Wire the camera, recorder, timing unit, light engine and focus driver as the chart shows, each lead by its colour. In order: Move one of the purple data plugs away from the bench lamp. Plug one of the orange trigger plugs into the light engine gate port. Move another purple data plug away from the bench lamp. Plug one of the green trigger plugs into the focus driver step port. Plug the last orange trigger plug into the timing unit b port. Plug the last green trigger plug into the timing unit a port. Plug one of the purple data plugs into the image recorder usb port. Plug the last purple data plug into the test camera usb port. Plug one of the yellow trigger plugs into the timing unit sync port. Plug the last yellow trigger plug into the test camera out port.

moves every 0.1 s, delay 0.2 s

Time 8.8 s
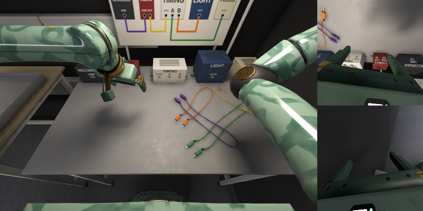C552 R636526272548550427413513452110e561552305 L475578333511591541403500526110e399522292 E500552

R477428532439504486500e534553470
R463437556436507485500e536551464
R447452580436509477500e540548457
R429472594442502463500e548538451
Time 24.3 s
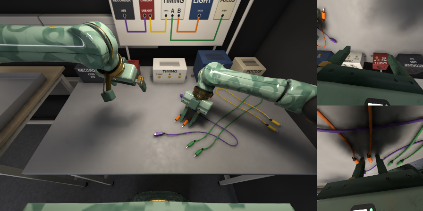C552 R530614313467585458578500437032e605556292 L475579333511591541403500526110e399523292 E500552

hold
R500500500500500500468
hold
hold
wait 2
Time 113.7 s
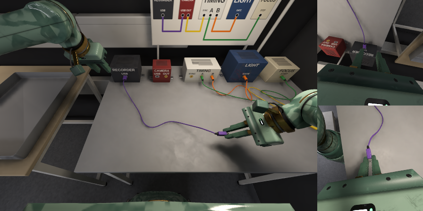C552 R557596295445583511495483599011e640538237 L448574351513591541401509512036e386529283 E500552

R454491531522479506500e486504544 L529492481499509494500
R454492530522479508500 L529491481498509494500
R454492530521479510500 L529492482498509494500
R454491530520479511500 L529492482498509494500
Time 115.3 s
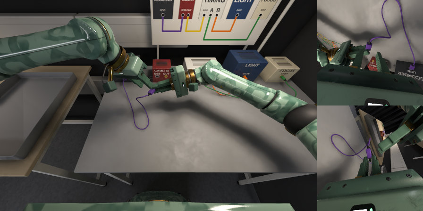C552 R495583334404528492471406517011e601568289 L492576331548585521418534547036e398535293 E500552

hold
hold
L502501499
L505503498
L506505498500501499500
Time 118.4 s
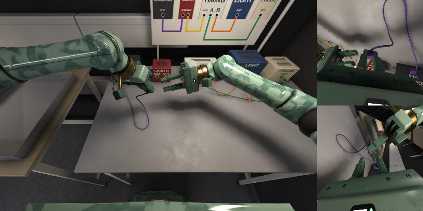C552 R506577335404528492471406517032e607565287 L494583333544586525415531543017e401539295 E500552

R520495501e506502493 L494519541504478515500
R511498500e503503496 L494521544504479515500
R504499500 L494523546503481513500
L495523543502486509500
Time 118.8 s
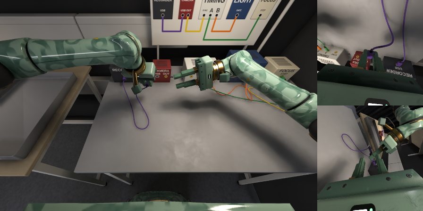C552 R517575336404528492471406517032e612566282 L491590350517591539402512516017e412535301 E500552

L498520535501493505500
L499515525
L500510517
L500506510
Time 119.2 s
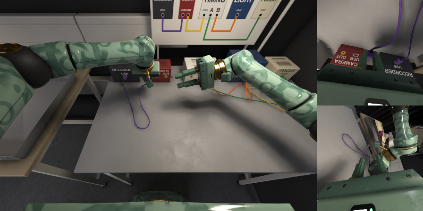C552 R517574336404528492471406517032e612566282 L489599367499591542400500499017e428538305 E500552

hold
hold
hold
hold
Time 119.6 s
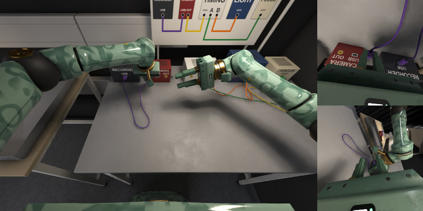C552 R517574336404528492471406517032e612566282 L489601371500591542400500500017e431541305 E500552

L501500500
L503500500
L505501500
L506501500
L506501500
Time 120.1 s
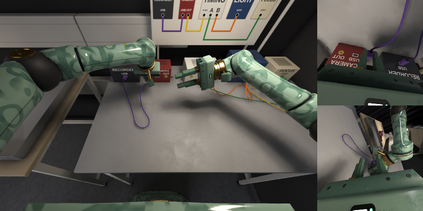C552 R517574336404528492471406517032e612566282 L490602371500591542400500500017e431541306 E500552

L505500500
L505500500
L505501500
L505501500
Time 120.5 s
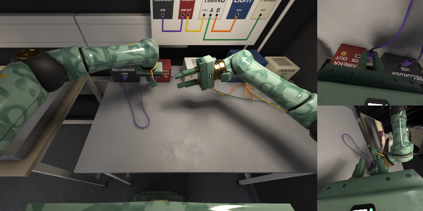C552 R517574336404528492471406517032e612566282 L493602371500591542400500500017e434541306 E500552

L505501500
L506501500
L506501500
L505501500
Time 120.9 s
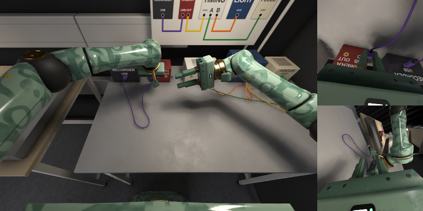C552 R517574336404528492471406517032e612566282 L495603371500591542400500500017e436542306 E500552

L505501500
L506501500501500500500
L506501500
L505501500
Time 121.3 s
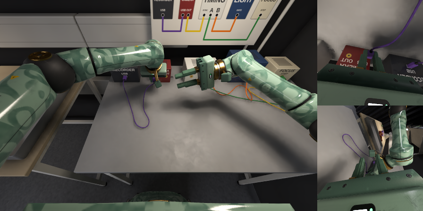C552 R517574336404528492471406517032e612566282 L497604372500591542400500500017e439543306 E500552

L505500501
L505500502
L504500503
L503500503
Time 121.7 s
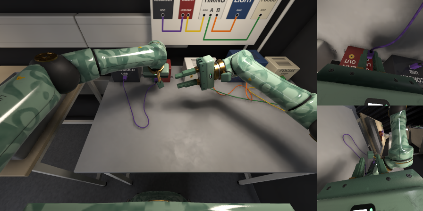C552 R517574336404528492471406517032e612566282 L500604372500590543400500500017e441543306 E500552

L502500504
L502500505
L500499505
L500499505
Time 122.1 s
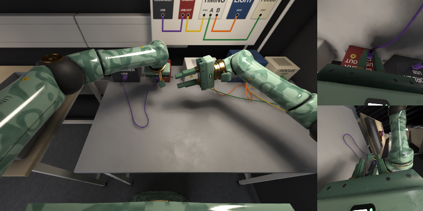C552 R517574336404528492471406517032e612566282 L501605374500590543400500500017e444544306 E500552

L499498506
L500499506
L500499508
L500499509
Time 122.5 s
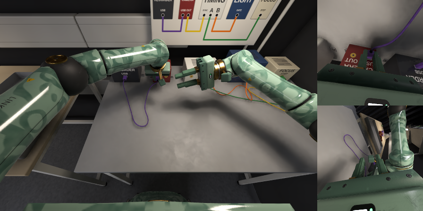C552 R517574336404528492471406517032e612566282 L501605376500591542400500500017e446545306 E500552

L499499510
L499499509
L500500501501500500500
hold
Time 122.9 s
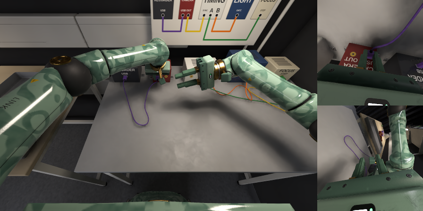C552 R517574336404528492471406517032e612566282 L501605378500591542400500500017e449545306 E500552

hold
L500499501
hold
hold
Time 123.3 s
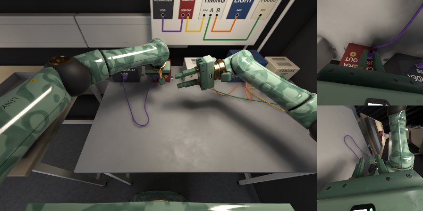C552 R518574336404528492471406517032e612566282 L501605377499591542400500500017e448545306 E500552

L500499500501499499500
L500499499
L500499499501500500500
hold
hold
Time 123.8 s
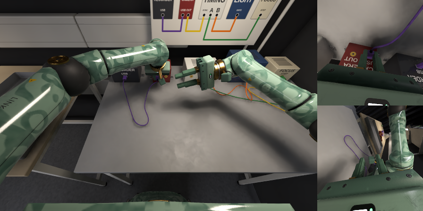C552 R517574336404528492471406517032e612566282 L501605377500590543400500499017e447545306 E500552

L500498499500500500519
hold
hold
hold
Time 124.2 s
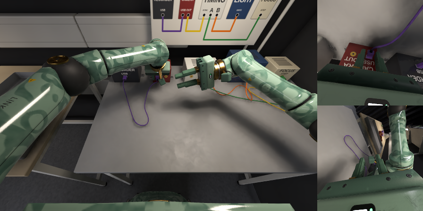C552 R517574336404528492471406517032e612566282 L501605377500590543400500499036e447545306 E500552

R505500499500503499500 L500495498
R514502498499508496500 L500487494
R526504497498514493500 L500476490
R537506497498519491500 L501467487
